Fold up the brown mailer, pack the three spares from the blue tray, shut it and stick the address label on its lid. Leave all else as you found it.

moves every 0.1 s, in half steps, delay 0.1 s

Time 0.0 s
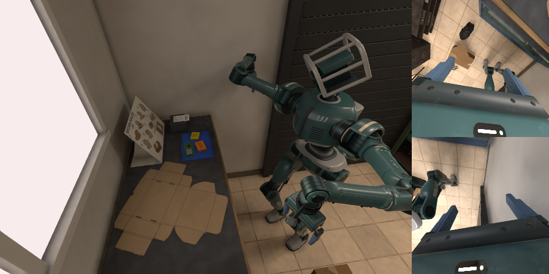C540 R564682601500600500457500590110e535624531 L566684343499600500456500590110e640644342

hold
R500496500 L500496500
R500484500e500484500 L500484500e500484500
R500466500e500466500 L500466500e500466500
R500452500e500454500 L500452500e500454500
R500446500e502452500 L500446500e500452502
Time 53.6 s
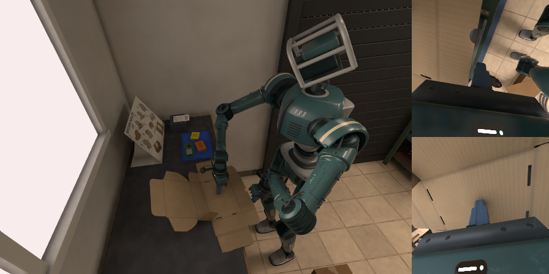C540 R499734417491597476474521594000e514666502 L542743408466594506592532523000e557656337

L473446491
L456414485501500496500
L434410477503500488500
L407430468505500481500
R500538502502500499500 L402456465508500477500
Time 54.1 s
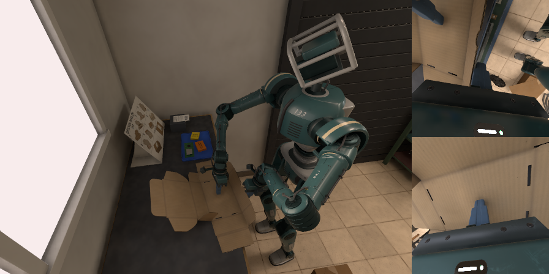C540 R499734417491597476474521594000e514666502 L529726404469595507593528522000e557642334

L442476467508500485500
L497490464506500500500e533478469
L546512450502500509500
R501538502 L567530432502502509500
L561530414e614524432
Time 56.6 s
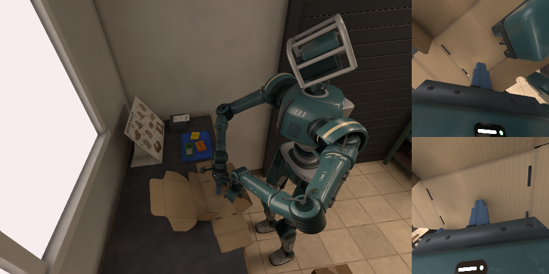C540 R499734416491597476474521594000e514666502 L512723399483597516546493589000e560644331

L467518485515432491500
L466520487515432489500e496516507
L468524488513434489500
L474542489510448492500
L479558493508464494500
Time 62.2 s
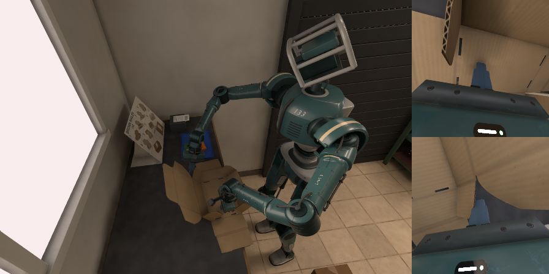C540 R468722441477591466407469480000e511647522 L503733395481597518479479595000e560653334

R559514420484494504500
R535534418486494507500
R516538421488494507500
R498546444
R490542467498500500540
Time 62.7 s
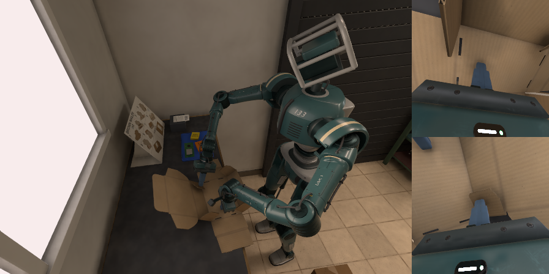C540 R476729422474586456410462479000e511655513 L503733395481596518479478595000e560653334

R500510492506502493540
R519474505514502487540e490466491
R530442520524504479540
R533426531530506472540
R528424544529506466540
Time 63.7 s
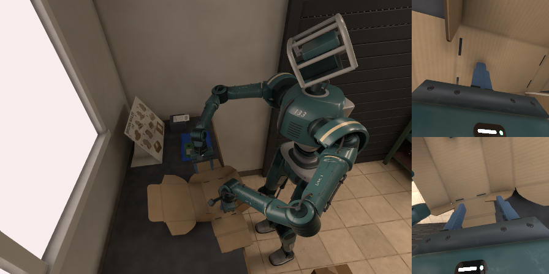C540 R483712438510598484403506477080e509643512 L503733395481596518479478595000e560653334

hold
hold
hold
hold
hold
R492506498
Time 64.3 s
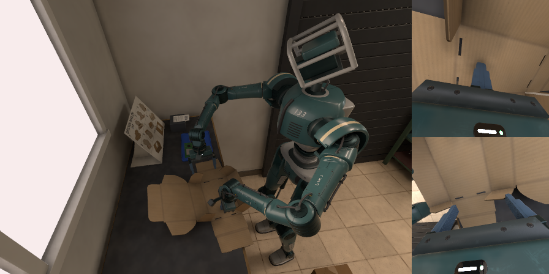C540 R483712438510598484403506478108e509643512 L503733395481596518479478595000e560653334

hold
hold
hold
R486500499502500492500
R476498496504498484500
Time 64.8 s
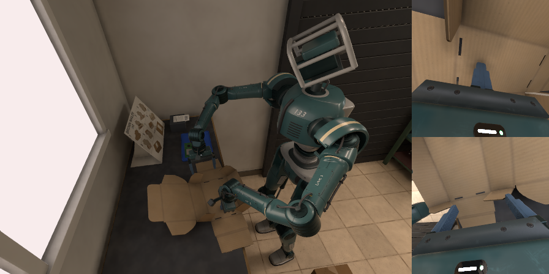C540 R481712438511598485403508478108e508643511 L503733395481596518479478595000e560653334

R480506497506498475500
R492514500507498471500
R510510502
R526504504500500500500e500492525
R537506509499500510500
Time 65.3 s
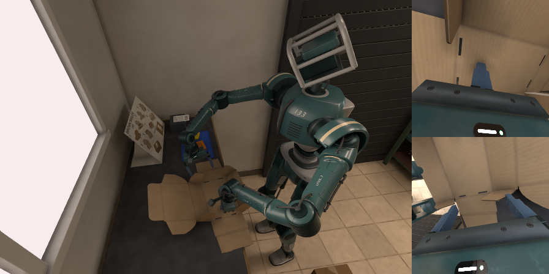C540 R482712438525596488405522477108e508645505 L503733395481596518479478595000e560653334

R539508510498500508500
R541510508500500500500
R543512511501500494500
R547516510504500491500
R548522512505500489500
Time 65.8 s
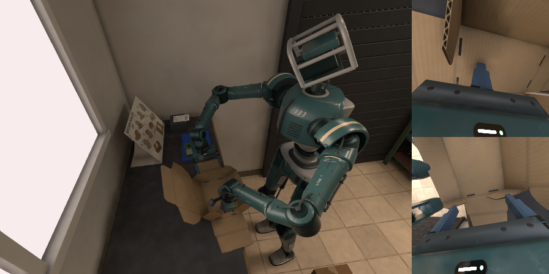C540 R491712440522597487404518477108e509643513 L503733395481596518479478595000e560653334

R548526512
R540528512502500492500e503506513
R523530508500500502500
R505526503499502512500
R496518501
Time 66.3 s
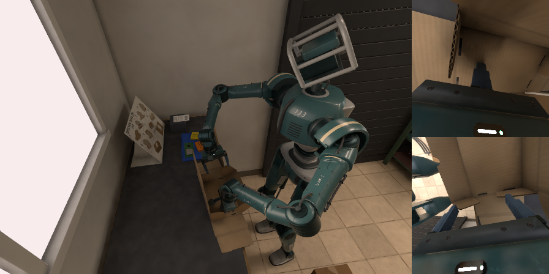C540 R501716442520597487404516477108e510644518 L503733395481596518479478595000e560653334

R490518499500500498490
R486518497501500496500
R487520495503500497486 L499524498
R485520492502500499500 L501498494502502500500
R487520493500500498488 L508466492504502501500
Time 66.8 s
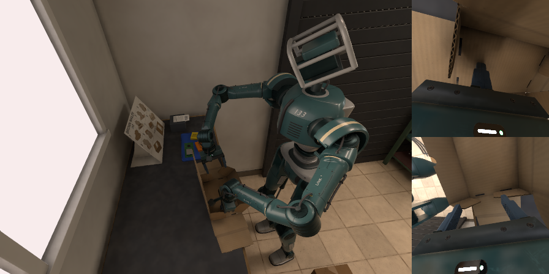C540 R498716441523597488405520477087e509644516 L503733395481596519480477595000e560653333

R487520493500500502500 L514420487506502501500e524458469
R492520492501500504489 L518390484508502502500e537442458
R490522491500500508500 L529400466514502501500e563450448
R490522489498500510488 L541430444518502501500
R490522489499500514500 L553466421525502500500
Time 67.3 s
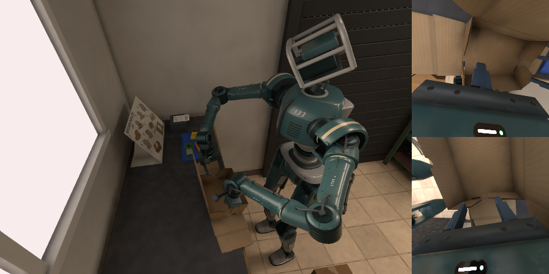C540 R496717438520597487404516477060e509645514 L509712389480594527481469593000e569644324

R491520487499500514490 L558496407529504499500
R491522487498500518500 L560514400529504499500
R493522488495500519490 L558520399529502499500
R495522495497500514500 L555536405529502499500
R499518498 L547554411529502499500
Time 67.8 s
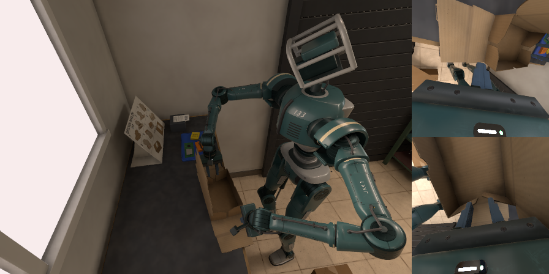C540 R494719435505598483403501476034e509645514 L526713362481583553483444581000e603642313

R498518501 L539574419527502499500
L531584427523502500500
R500516502 L523578442519502499500e482526506
L517560457515502500500
L508532475
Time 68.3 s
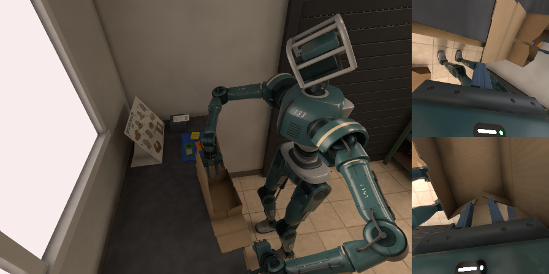C540 R494720434504598482403500476034e509645514 L534732344482571569483429569000e603649314

L502512492502500500500
L498502500
hold
R498502500500500500500
hold
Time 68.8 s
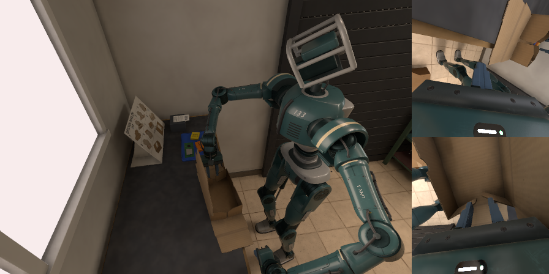C540 R494720434504598482403500476034e509645514 L534733343482570569484428568000e603650314

hold
hold
R500500500
hold
hold
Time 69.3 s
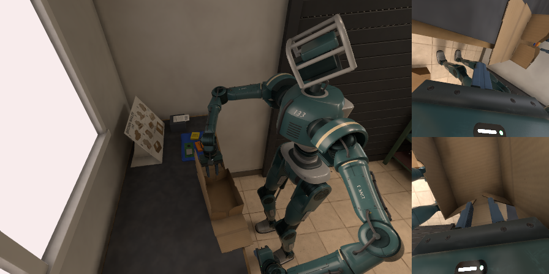C540 R493719434504598482403500476035e509645514 L534733343482570569484429568000e603650314

hold
R500500500
hold
hold
hold
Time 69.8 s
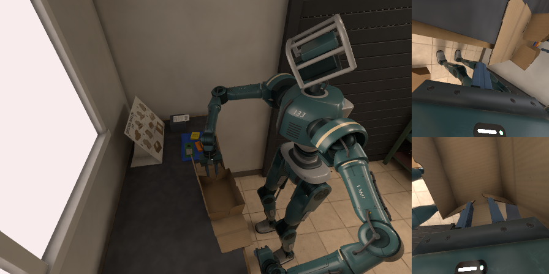C540 R493718434504598482403500476035e509644514 L534733343482570569484429568000e603650314

hold
R501516502501500504504
R503524503500502508500
R505526505500502508500
R504524507500500508500
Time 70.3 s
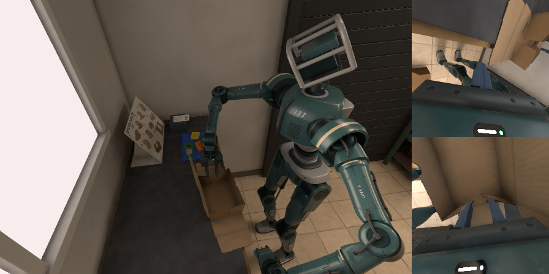C540 R493719434499598481403495477038e509644514 L534733343482570569484428568000e603649314

hold
hold
hold
R508522508503500497497
hold
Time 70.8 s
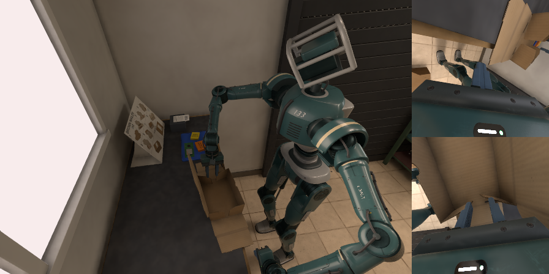C540 R493719434496598480403492477034e509645515 L534733343482570569484428568000e603650314

hold
R496512507
hold
hold
hold
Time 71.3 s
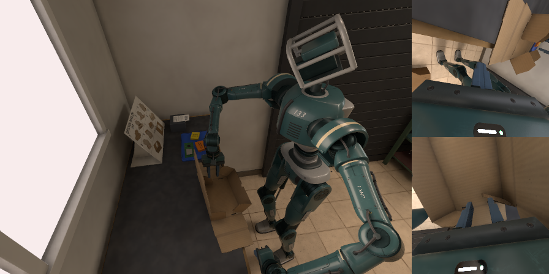C540 R494720434497598480403492476034e509645515 L534733343482570569484428568000e603650314

hold
hold
L491474512494500499500
L485444525490500499500
L479416536484500500500
L474404545480500497500
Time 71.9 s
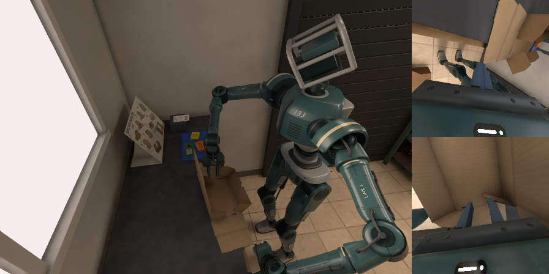C540 R494720434497598480403492476034e509645515 L533728346482573567483431571000e605647313

L468400554478500497500
L462406561478500497500
L455424573476500496500
L445444587475500494500e418486508
L437460594475500492500e392490518
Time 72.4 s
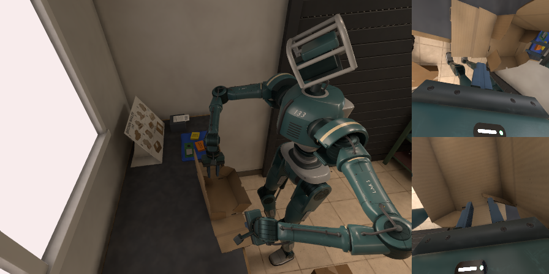C540 R494720434497598480403492476034e509645515 L525703360484585550482448583000e603640312

L435468595473498491500e377486531
L436476597473498491500
L439484594475498494500
R495510505 L450518574480498499500
L465556551483498502500
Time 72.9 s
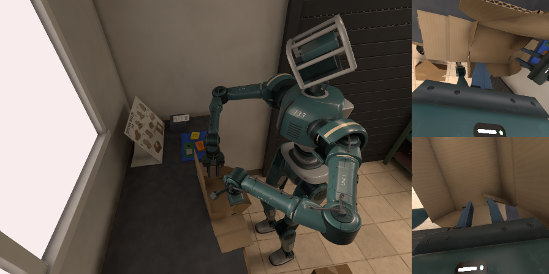C540 R494720434497598480403492476034e509645515 L507695388490596526479472594000e567636325

L481584528488498505500
L491592512494500509500
L495594505496500509500e493538511
L495590503496500509500e490534514
L497576503e493530513
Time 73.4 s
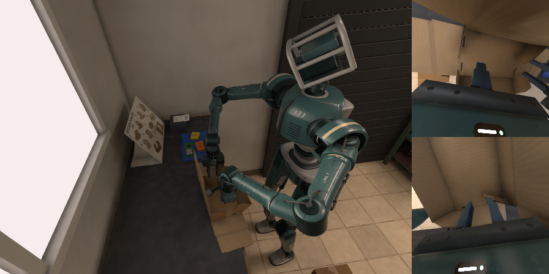C540 R494720434497598480403492476034e509645515 L503717393484597517479479596000e560645331

L500562502
L498552500
L498548500
L498538500
R497510505 L500530500
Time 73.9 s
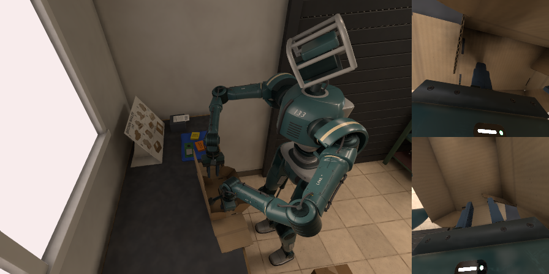C540 R494720434497598480403492476034e509645515 L503732394482597517479480596000e560652333

R497504505 L500516500
R497498505
R495488505
R498478501
R500466500
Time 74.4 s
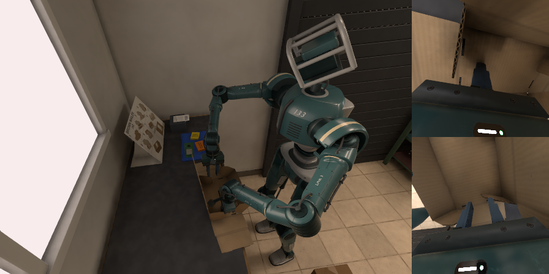C540 R493718435497598481403492477035e509643516 L503733394482597517479479596000e560652333

R498458500502500500540
R494454500500500498540
R487458503501500494540
R467480510503500488540
R451502514504500483540
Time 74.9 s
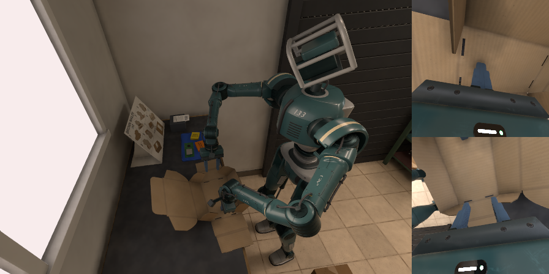C540 R492707435499598482403495477058e509639516 L503733394482597517480479596000e560652333

R452514517504500483540
R462512513503500486536
R478508507502500492500
hold
hold
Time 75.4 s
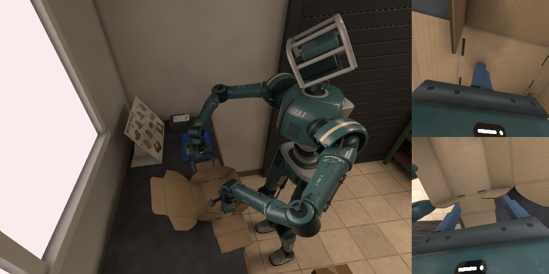C540 R483709439511598485403507477103e509642513 L503733394482597517480479596000e560652333

hold
hold
hold
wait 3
R500510500502500490500e500500492 L500516500
R502518500504500483500 L500518500
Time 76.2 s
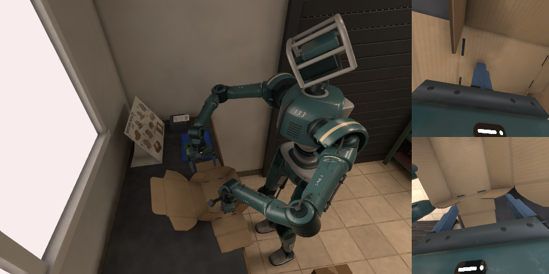C540 R483709439511598485403507477107e508642512 L503733394482597517480479596000e560652333

R508522500504500483500
R516520500503500488500 L500520500
R526512504500500498500
R537512509500500502500
R541514510
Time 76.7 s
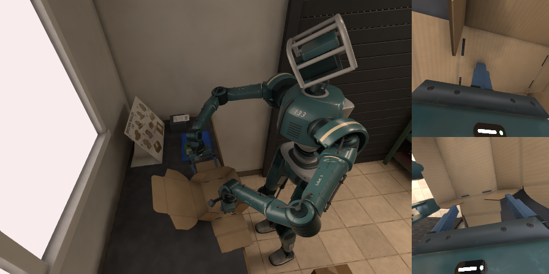C540 R487712439519597487404515477107e509643513 L503733394482597517480479596000e560652333

R543516511500500498500
R541520508502500500500
R537520507501500502500e504500517
R523520506500500506500e504498517
R507518504498500510500e503500513
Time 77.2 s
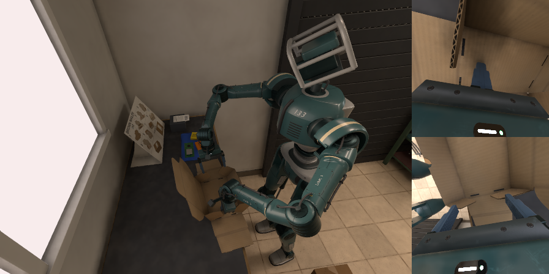C540 R497714441515598486403512477107e510643518 L503733394482597517480479596000e560652333

R498516501e501502504
R494516499500500500491
R492516498
R495518497502500499484 L500516500
R495518495 L505490497
